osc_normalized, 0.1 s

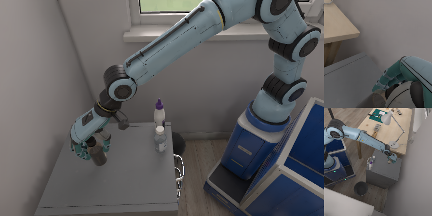R 586 746 97, 0 0 -100, 42 91 0, 39, tips 18 27 147, 25 84 149, 4 84 149, -15 78 145, -32 80 130. Camera 208 831 614, 49 -52 -70, -73 -68 0

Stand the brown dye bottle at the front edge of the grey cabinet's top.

[0.000, 0.000, 0.000, 0.000, 0.000, 0.000, 0.58, 0.000, 0.000, 0.000, 0.000, 0.000, 0.000, 0.000, 0.000, 0.000, 0.000, 0.000, 0.000, 0.000, 0.000, 0.000]
